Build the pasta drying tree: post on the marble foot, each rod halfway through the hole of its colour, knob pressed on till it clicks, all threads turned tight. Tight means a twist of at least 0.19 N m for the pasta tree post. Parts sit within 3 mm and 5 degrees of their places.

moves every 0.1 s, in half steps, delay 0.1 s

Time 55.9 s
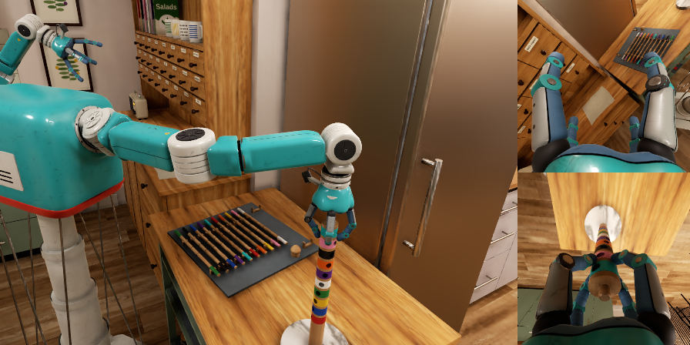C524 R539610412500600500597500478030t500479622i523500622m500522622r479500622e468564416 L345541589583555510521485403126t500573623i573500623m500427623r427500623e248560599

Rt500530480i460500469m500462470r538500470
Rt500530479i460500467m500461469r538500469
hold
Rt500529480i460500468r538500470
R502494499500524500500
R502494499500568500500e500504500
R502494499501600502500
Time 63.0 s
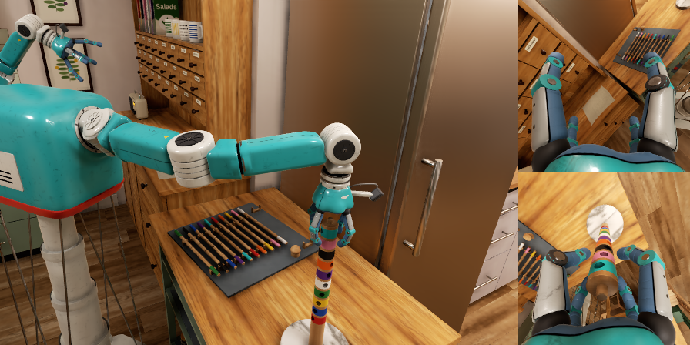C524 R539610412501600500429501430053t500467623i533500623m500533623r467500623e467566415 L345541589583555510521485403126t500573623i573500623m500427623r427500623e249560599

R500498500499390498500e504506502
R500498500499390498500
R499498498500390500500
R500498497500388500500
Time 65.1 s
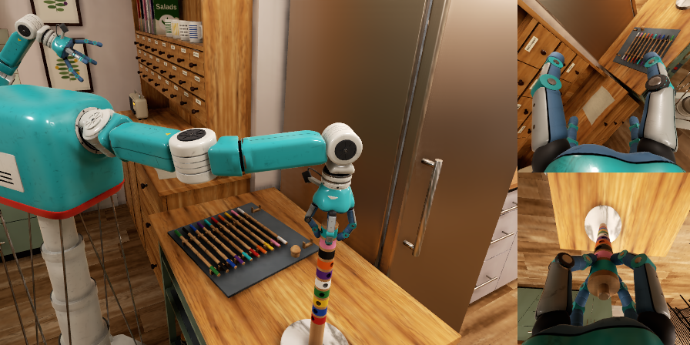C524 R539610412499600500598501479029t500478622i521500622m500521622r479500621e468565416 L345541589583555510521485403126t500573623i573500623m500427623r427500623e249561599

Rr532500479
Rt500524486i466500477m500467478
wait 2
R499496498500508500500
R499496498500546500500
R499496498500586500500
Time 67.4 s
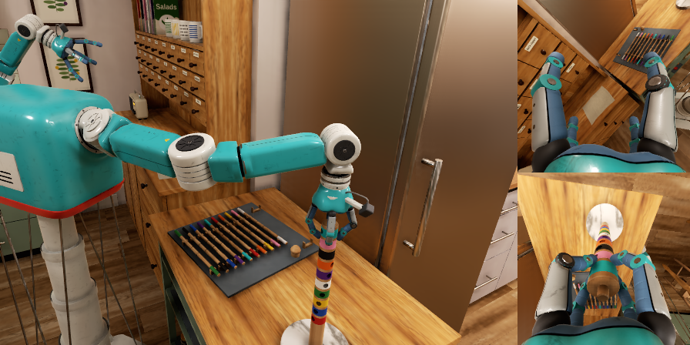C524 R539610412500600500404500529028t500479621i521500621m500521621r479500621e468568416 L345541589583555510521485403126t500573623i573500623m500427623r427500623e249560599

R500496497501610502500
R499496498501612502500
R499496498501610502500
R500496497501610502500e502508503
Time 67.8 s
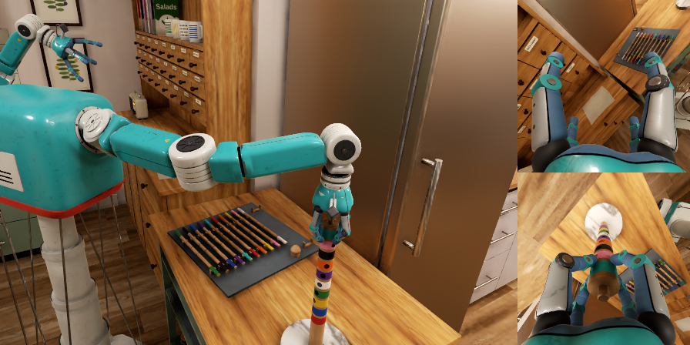C524 R539610412500600500466500594028t500479621i521500621m500521621r479500621e468568416 L345541589583555510521485403126t500573623i573500623m500427623r427500623e249560599

R500496497501612502500
R499496498501612502500
R499496498500610500500
R500496497500610500500
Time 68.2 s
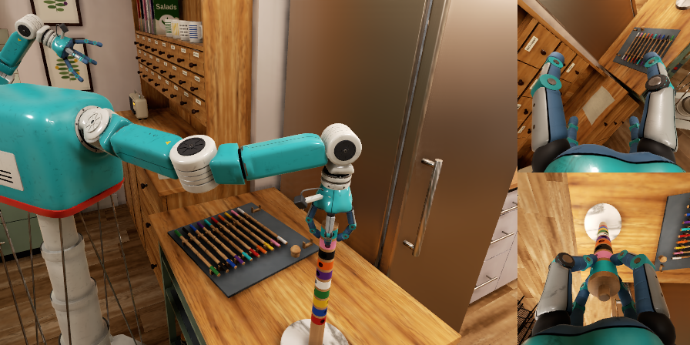C524 R539610412500600500546500589028t500479621i521500622m500521621r479500621e468570416 L345541589583555510521485403126t500573623i573500623m500427623r427500623e248560599

R500496497501610502500e504510505 Le500500500
R499496498501604502500
R499496498501566502500
R499496498500524500500
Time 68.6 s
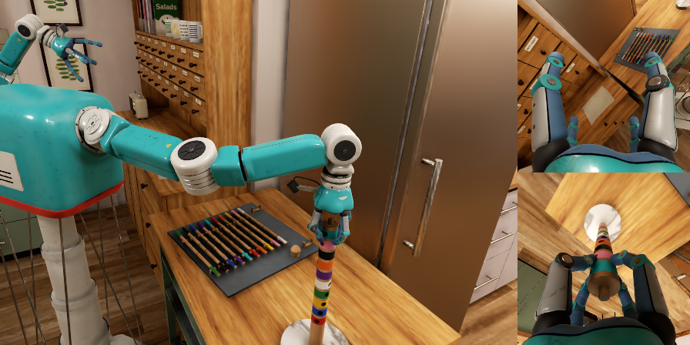C524 R539610412499600500595501532028t500479621i521500622m500521621r479500621e469571417 L345541589583555510521485403126t500573623i573500623m500427623r427500623e248560599

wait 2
Rt500525484i465500475m500465475r534500476
Rt500509496i486500494m500486494r514500494
Rt500499500i501500500m500501500r499500500
Rt500498500i502500500m500502500r498500500
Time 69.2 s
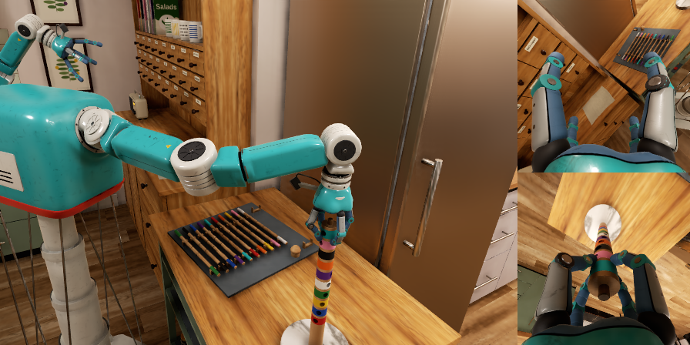C524 R539610412500600500596500528030t500478621i522500622m500521622r478500622e469571417 L345541589583555510521485403126t500573623i573500623m500427623r427500623e248560599

Rt500497500i502500500m500503500r497500500
Rt500497500i503500500m500503500r497500500
Rt500492501i509500501m500509501r492500501
Rr492500501
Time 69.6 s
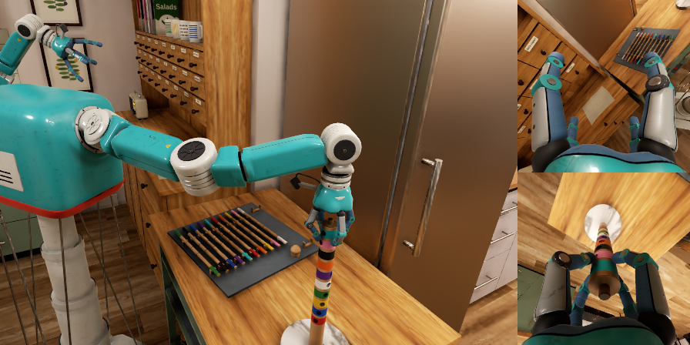C524 R539610412500600500596500528037t500474622i525500622m500525622r475500622e469571417 L345541589583555510521485403126t500573623i573500623m500427623r427500623e248560599

hold
hold
Rt500498500m500502500r498500500
hold
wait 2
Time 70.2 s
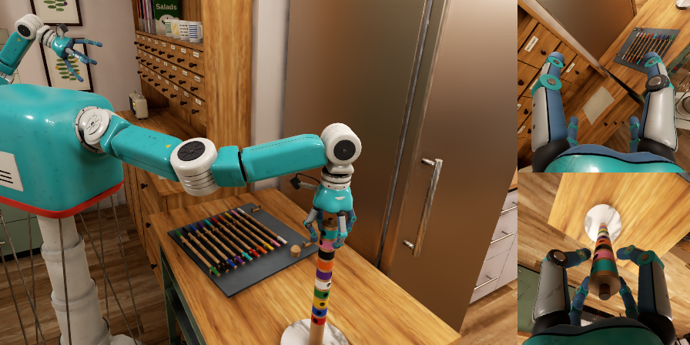C524 R539610412500600500596500528053t500467623i533500623m500533623r467500623e469571417 L345541589583555510521485403126t500573623i573500623m500427623r427500623e248560599

R499498498500494500500
R499498498500458500500
R500498500502420499500
R500496500500402497500
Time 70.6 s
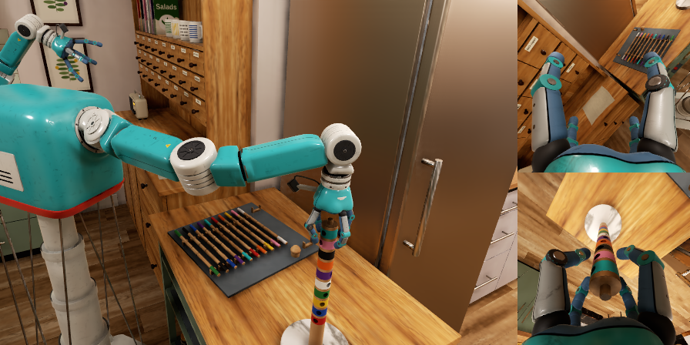C524 R539610412500600500583500555053t500467623i533500623m500533623r467500623e469571417 L345541589583555510521485403126t500573623i573500623m500427623r427500623e248560599

R500498497499398498500
R500498500499398498500
R500498500499398498500
R499498498499398498500
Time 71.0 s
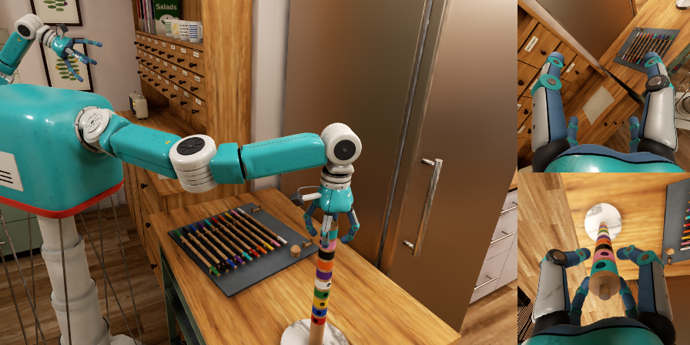C524 R539610412500600500522500598053t500467623i533500623m500533623r467500623e468569416 L345541589583555510521485403126t500573623i573500623m500427623r427500623e248560599

R500498500499400498500
R500498500499398498500e499502498
R500498500499398498500
R500498500502398499500
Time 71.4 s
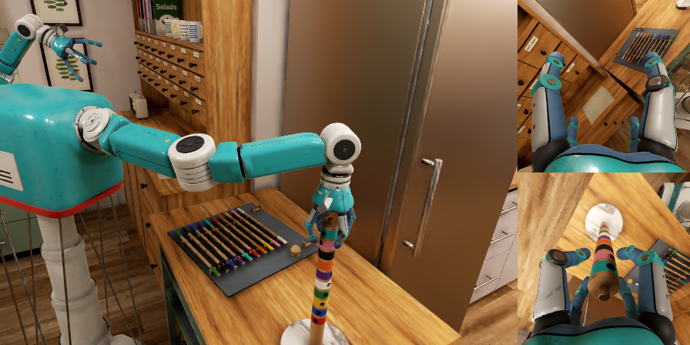C524 R539610412500600499449501586053t500467623i533500623m500533623r467500623e468568416 L345541589583555510521485403126t500573623i573500623m500427623r427500623e248560599

R499498498500398500500
R499498498499398498500
R500498500499406498500
R500498500499440498500
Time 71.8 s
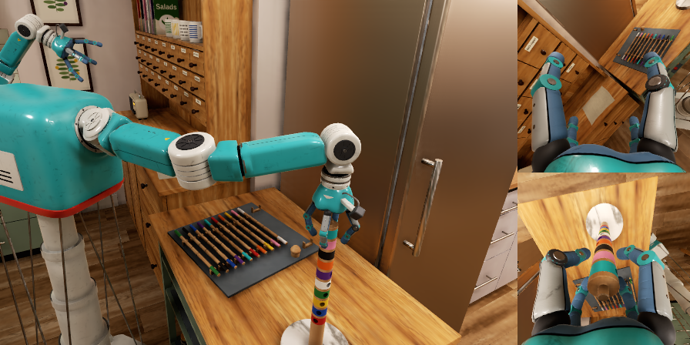C524 R539610412500600500407500536053t500467623i533500623m500533623r467500623e468567416 L345541589583555510521485403126t500573623i573500623m500427623r427500623e248560599

hold
hold
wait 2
Rt500507501i492500500m500492500r507500501
R498496501t500511501i488500500m500488500r511500501
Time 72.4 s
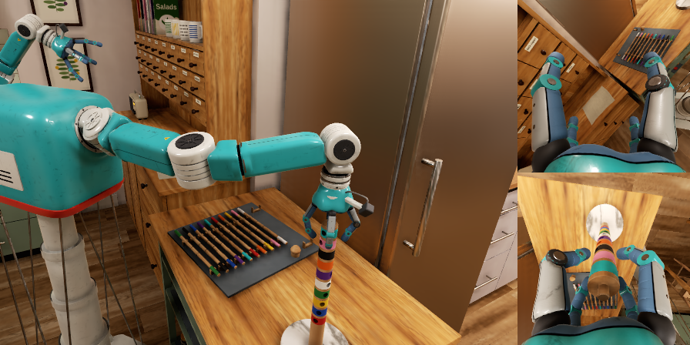C524 R539610412501600500402501519053t500467623i533500623m500533623r467500623e468567415 L345541589583555510521485403126t500573623i573500623m500427623r427500623e248560599

Rt500511500m500488500r511500500
Rt500505498i492500497m500492497r508500497
Rt500517492i475500488m500476488r524500488
Rt500518491i473500485m500475486r525500486
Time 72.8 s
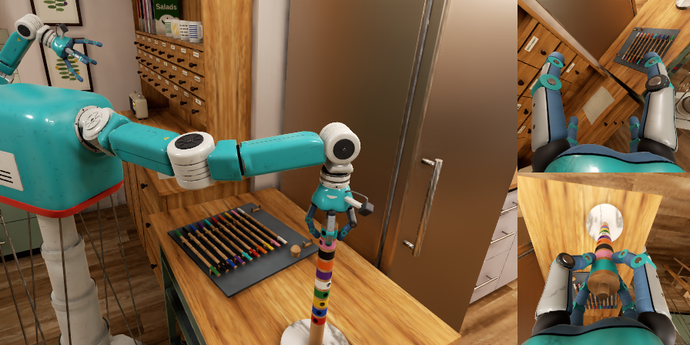C524 R539610412500600500402501520033t500476623i523500623m500522623r477500623e467567415 L345541589583555510521485403126t500573623i573500623m500427623r427500623e248560599

Rt500521489i469500482m500471483r529500483
R500496500500506500500t500522488i468500480m500469481r530500481
R500496500501540502500m500470481
R500498500501578502500t500521488r529500482e504512505
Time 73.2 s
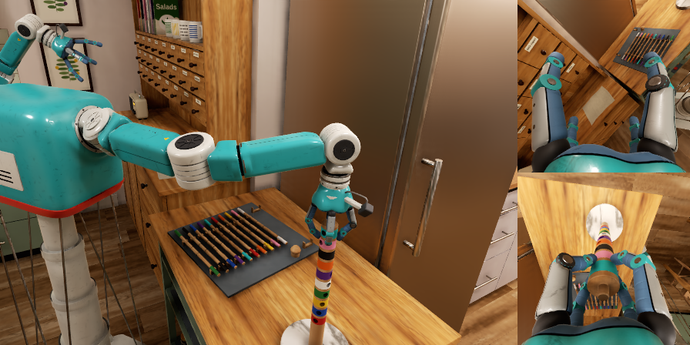C524 R539610412500600499402501521029t500478622i521500622m500521622r479500622e467567415 L345541589583555510521485403126t500573623i573500623m500427623r427500623e248560599

R500498500501596502500i469500481m500471482
R499498498501600502500
R500498500501600502500
R500500500501598502500
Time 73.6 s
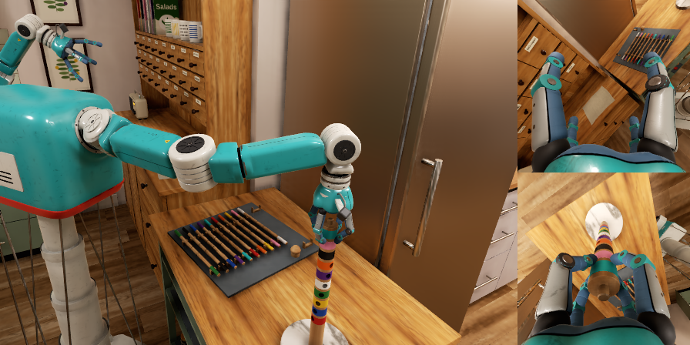C524 R539610412500600500442500582029t500479622i521500622m500521622r479500622e468569416 L345541589583555510521485403126t500573623i573500623m500427623r427500623e249560599

R499500498501598502500i469500480m500470481
R499500498501596502500t500522487i467500478m500468479r531500480
R500500500501584502500t500521488i468500479m500469480r530500481
R499500498501570502500t500522487i467500478m500468479r531500480
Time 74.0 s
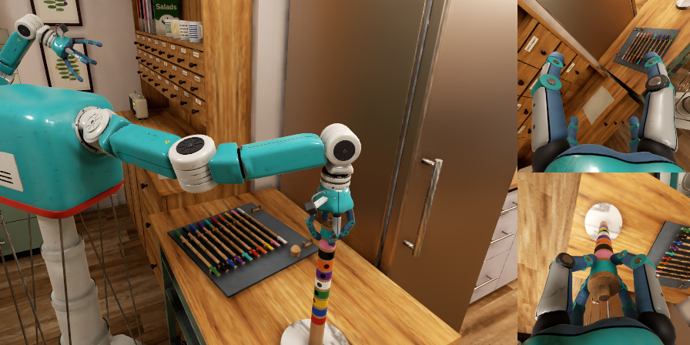C524 R539610412500600500510500599029t500479622i521500622m500521622r479500622e468569416 L345541589583555510521485403126t500573623i573500623m500427623r427500623e249560599

R499500498501558502500t500525485i464500474m500465475r535500476
R500500500500550500500t500528482i461500469m500462470r538500471
R500500500500542500500t500529480i459500467m500460468r539500469e501510502 Le500500500
R499500498501534502500t500529481
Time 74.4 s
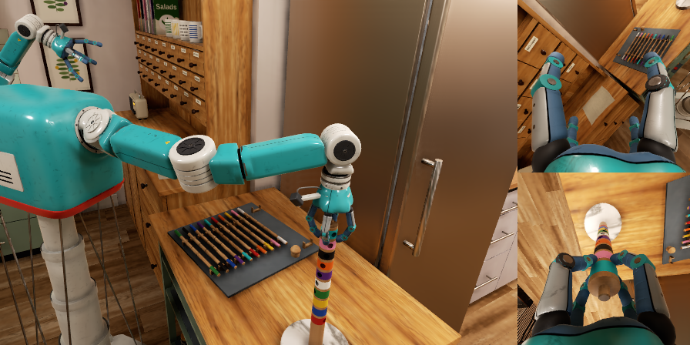C524 R539610412500600499549500587029t500479622i521500622m500521622r479500621e468570416 L345541589583555510521485403126t500573623i573500623m500427623r427500623e249560599

R499500498501520502500m500461469r539500470
hold
hold
Rt500522487i467500478m500468479r531500480
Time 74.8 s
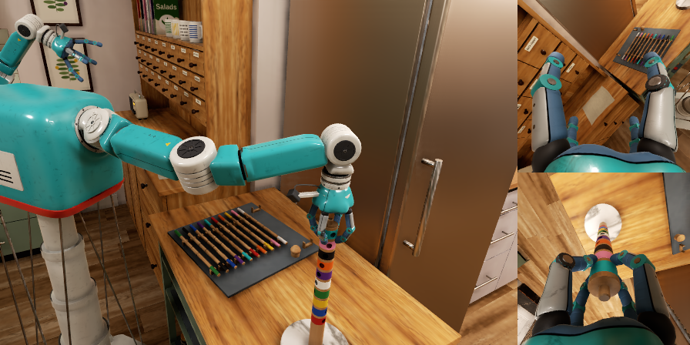C524 R539610412500600500558500582028t500479622i521500622m500521622r479500621e469570417 L345541589583555510521485403126t500573623i573500623m500427623r427500623e248560599

Rt500508497i487500495m500488495r512500495
Rt500499500i501500500m500501500r499500500
Rt500498500i502500500m500502500r498500500
R500500500t500497500i503500500m500503500r498500500
Rt500496500i503500500m500503500r497500500
Rt500486500i514500500m500514500r487500500
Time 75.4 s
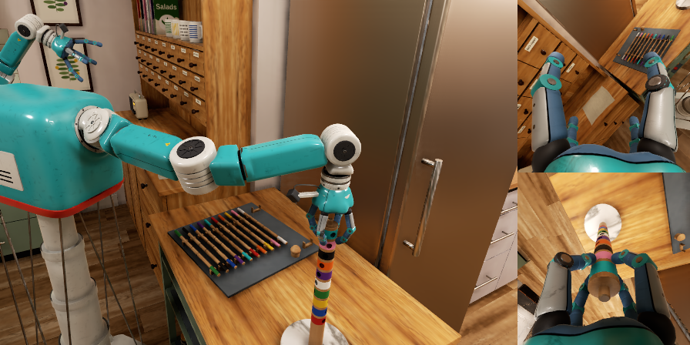C524 R539611412499600500559500581035t500476622i524500622m500524622r476500622e468570417 L345541589583555510521485403126t500573623i573500623m500427623r427500623e249560599

Rt500485501i516500501m500516501r483500501
Rr486500501
Rt500494501
hold
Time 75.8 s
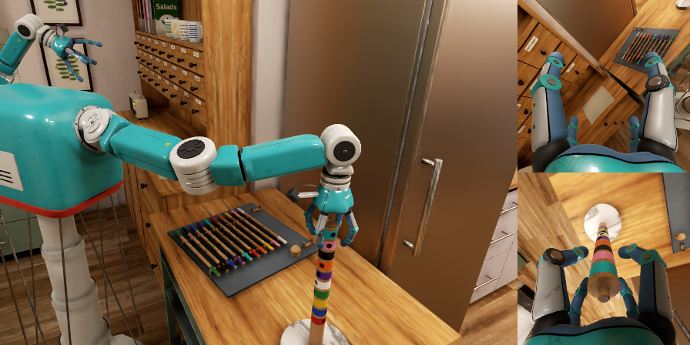C524 R539611412499600500559500581062t500462623i537500623m500537623r462500623e468570417 L345541589583555510521485403126t500573623i573500623m500427623r427500623e249560599

hold
hold
hold
R499488498t500509500i491500500m500492500r508500500
R499474498t500512500i488500500m500488500r512500500
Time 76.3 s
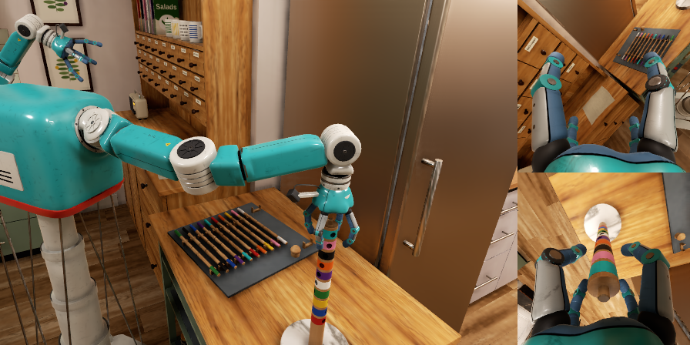C524 R539610412500600500559500581065t500461623i539500623m500539623r460500623e468570417 L345541589583555510521485403126t500573623i573500623m500427623r427500623e249560599

R498456501t500512500i487500500m500488500r512500500
R498442504499498498500t500513500i487500500m500488500r512500500
R490436517497490492500t500506500i494500500m500489500r511500500
R481442534496480488500t500506500i494500500m500495500r505500500
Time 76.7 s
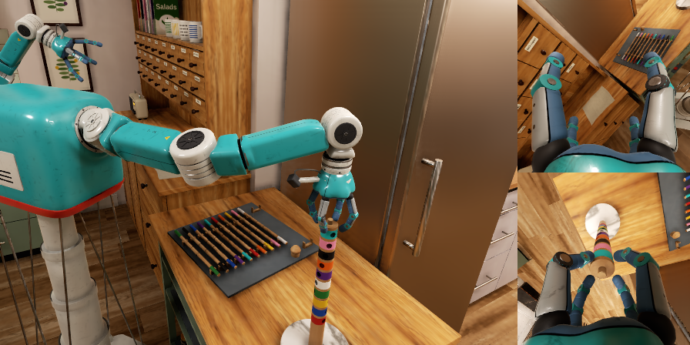C524 R539599414502600499556500583036t500476624i525500624m500525623r474500623e468565416 L345541589583555510521485403126t500573623i573500623m500427623r427500623e249560599

R471462551492472483500t500499500i495500500m500495500r505500500
R464482566489464478500t500508497i489500496m500491496r509500496
R460500580488458474500t500502500i497500500m500497500r503500500
R453516595487452472500t500508497i491500496m500491496r509500496
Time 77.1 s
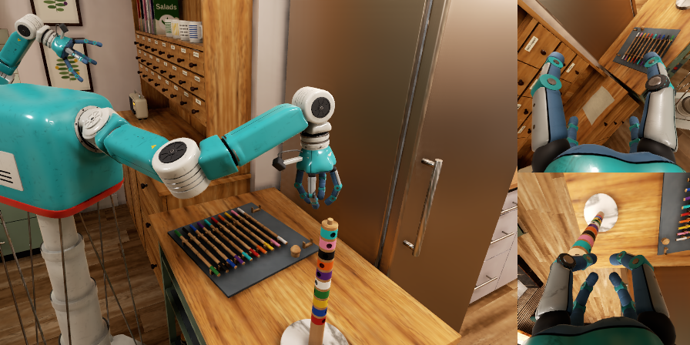C524 R533594426516599495537499593025t500480622i518500622m500519622r481500622e462569410 L345541589583555510521485403126t500573623i573500623m500427623r427500623e249560599

R449530603485446476500t500499501i503500501m500502501r498500501
R449540605485446479500m500503501
R450550604485448484500
R451558601489448488500r497500501
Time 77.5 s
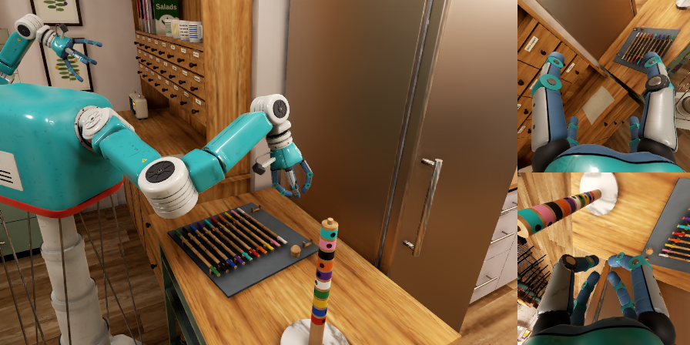C524 R522603451537593494494508600025t500481623i519500623m500519622r481500622e456578404 L345541589583555510521485403126t500573623i573500623m500427623r427500623e249560599

R454564596490450493500
R456572592489452496500
R458576588492454499500
R459580585494454505500
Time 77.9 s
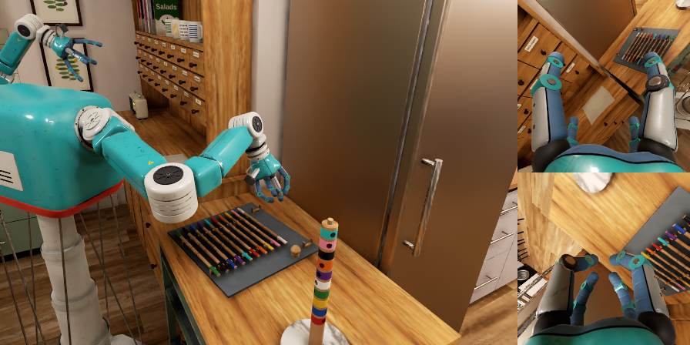C524 R512619472541591502460517590027t500480623i520500623m500520623r480500623e458581407 L345541589583555510521485403126t500573623i573500623m500427623r427500623e248560599

R460582584496456508500
R464584582497456510500
R464586579500454513500
R464588576499456516500
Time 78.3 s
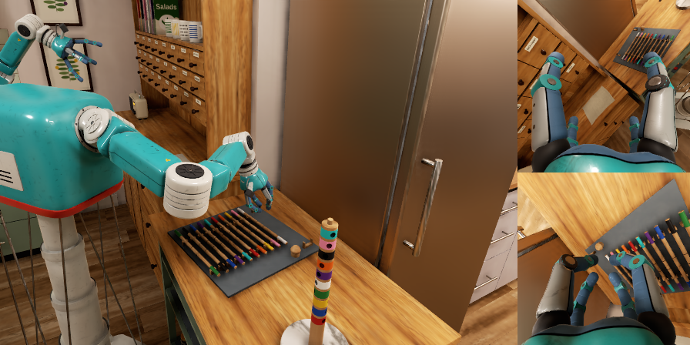C524 R503638490532594512431515571027t500480623i520500623m500520623r480500623e465583414 L345541589583555510522485403126t500573623i573500623m500427623r427500623e248560599

R466590575500456520500
R468592574501456522500
R468594574502454523500
R466594572502454526500
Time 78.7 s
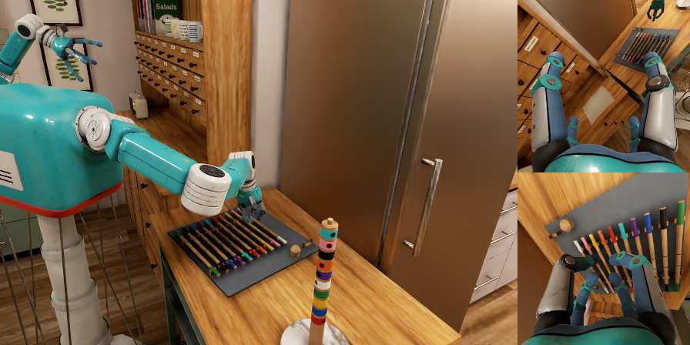C524 R496658507512597520410502543027t500480623i520500623m500520623r480500623e472591428 L345541589583555510522485403126t500573623i573500623m500427623r427500623e248560599

R470592567502458526500
R474588559502462523500
R477578547501470519500
R484564532502480513500
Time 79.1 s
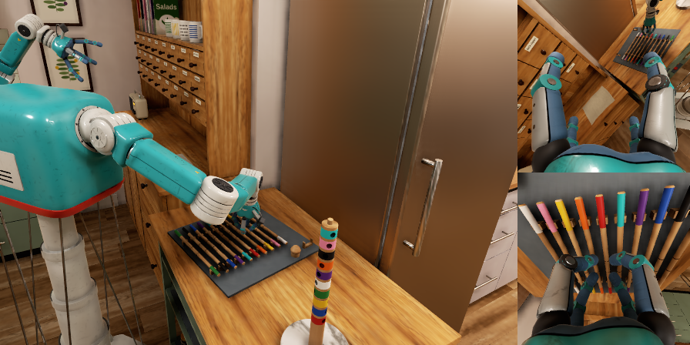C524 R490678520489597520402485517027t500480623i520500623m500520623r480500623e473606443 L345541589583555510522485403126t500573623i573500623m500427623r427500623e248560599

R492546516502488506500
R496528505501494502500
R499514498
hold
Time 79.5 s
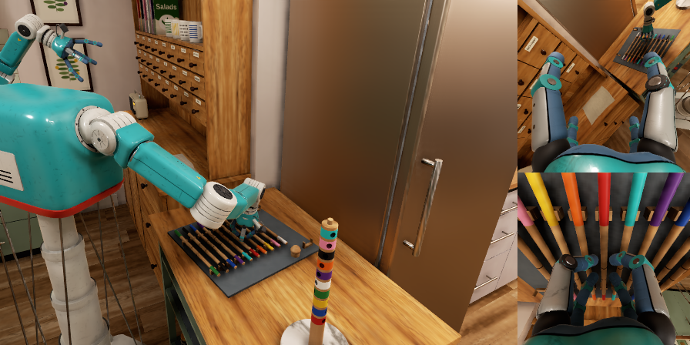C524 R488686522485597520402482510027t500480623i520500623m500520623r480500623e472611447 L345541589583555510521485403126t500573623i573500623m500427623r427500623e248560599

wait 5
R500498500
hold
hold
R500504500
R500512500
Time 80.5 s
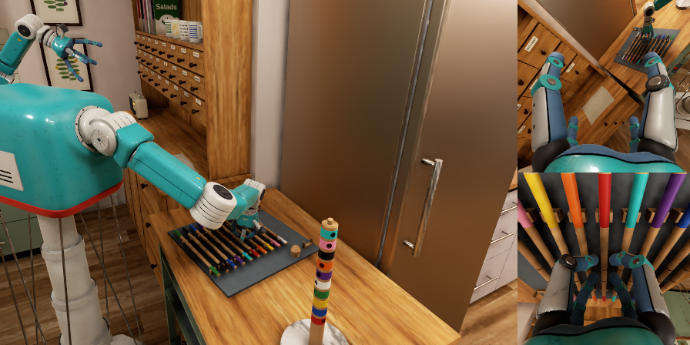C524 R488686522485597520402482511027t500480623i520500623m500520623r480500623e472611447 L345541589583555510521485403126t500573623i573500623m500427623r427500623e248560599

R498522501498500501500
R497528500
R497526500499500498500
R500518500
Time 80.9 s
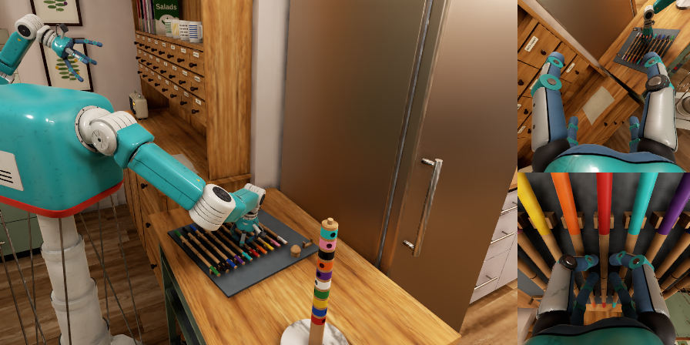C524 R488692523485597519402482511027t500480623i520500623m500520623r480500623e471614449 L345541589583555510521485403126t500573623i573500623m500427623r427500623e249560599

R498508501
hold
hold
hold
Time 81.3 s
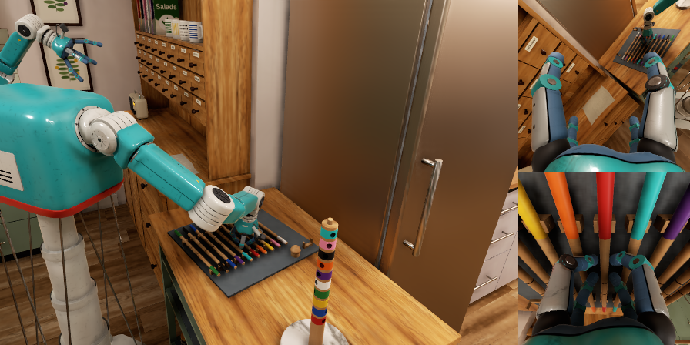C524 R488693523485597519402483511027t500480623i520500623m500520623r480500623e470615450 L345541589583555510521485403126t500573623i573500623m500427623r427500623e248560599

hold
Rt500505500i496500500m500496500r504500500
hold
Rt500505500i496500500m500496500
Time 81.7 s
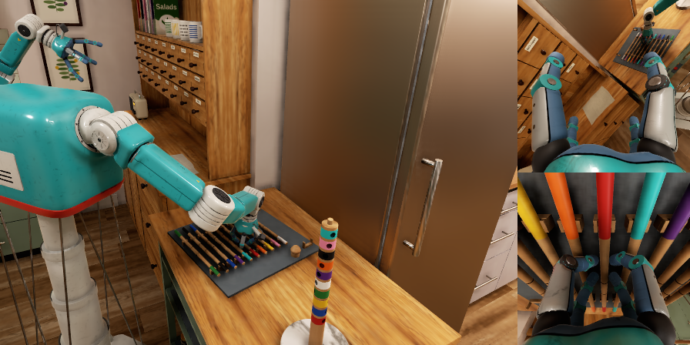C524 R488693523485597519402483511021t500483623i518500623m500518623r482500623e470615450 L345541589583555510521485403126t500573623i573500623m500427623r427500623e248560599

Rt500505500i495500500m500495500r504500500
Rt500499500i501500500r504500500
Rm500495501
Rm500501500r504500501
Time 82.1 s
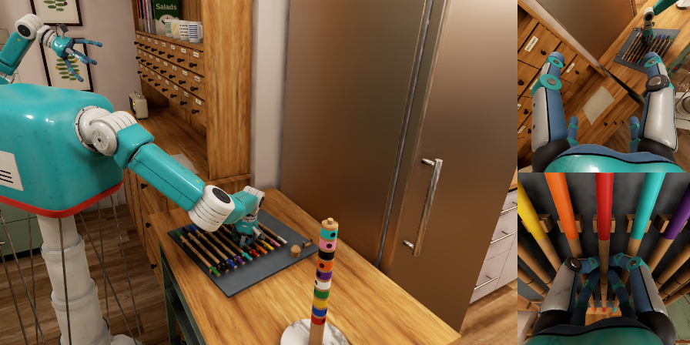C524 R488693523485597519402483511018t500484624i517500624m500515623r485500623e470615450 L345541589583555510521485403126t500573623i573500623m500427623r427500623e248560599

Rt500501499i499500499m500499499r501500500
Rt500509496i489500495m500489494r509500495
Rt500515493i480500490m500480489r518500489
hold
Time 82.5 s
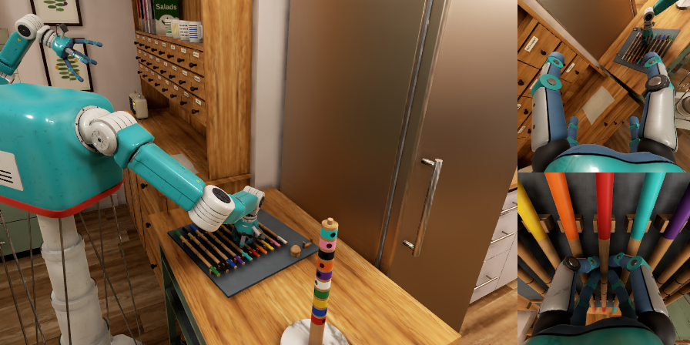C524 R488693523485597519402483511015t500486622i516500622m500514623r487500623e470615450 L345541589583555510521485403126t500573623i573500623m500427623r427500623e248560599

Rt500511494i484500492m500481489
Rt500512493i484500491m500480488r519500488
Rt500514492i481500489m500478486r521500486
Ri481500490
Ri480500489m499476485r522500486
Rt500515492i479500488m499475484r523500485
R499494498m499475484
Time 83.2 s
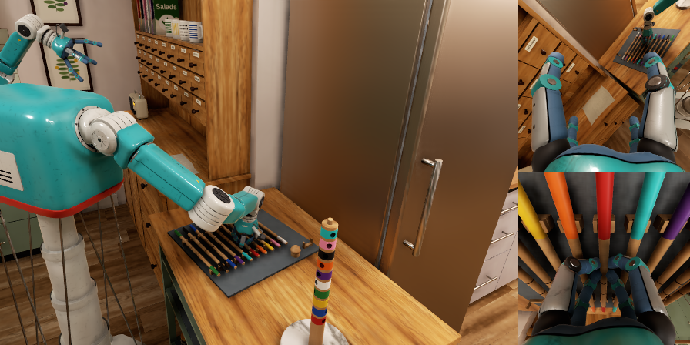C524 R488693523485597519402483511013t500487622i514500622m500514623r487500623e470615450 L345541589583555510521485403126t500573623i573500623m500427623r427500623e249560599

R499486498m499475484
R500474497500496500500t500515491i480501488m499475483
R501458494500492500500
R503442488502480499500i480501488m499475483r523501484
